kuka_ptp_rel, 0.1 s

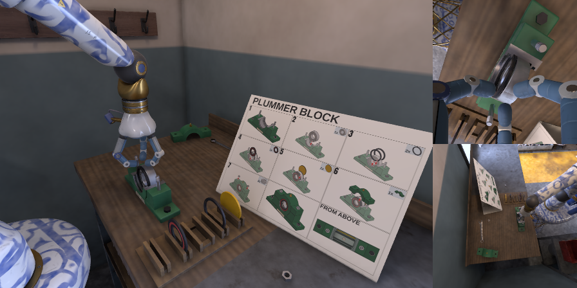R joints -2 9 -1 120 1 53 19, 414 7 958, -3 1 -100, 95 -32 -3, 25, tips 0 -21 133, 17 10 132, -18 10 132. Torso joints 497. Base. Camera 51 -475 1292, 75 50 -43, 56 -83 1

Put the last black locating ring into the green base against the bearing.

PTP_REL {A1 -0.03, A2 -0.15, A3 0.00, A4 -0.29, A5 -0.29, A6 0.20, A7 -0.11}
GRIP(54.9)
SET_thumb({thumb_x 0.0, thumb_y -2.6, thumb_z 5.0})
SET_index({index_x 4.3, index_y 2.9, index_z 7.0})
SET_middle({middle_x -4.2, middle_y 2.7, middle_z 6.9})
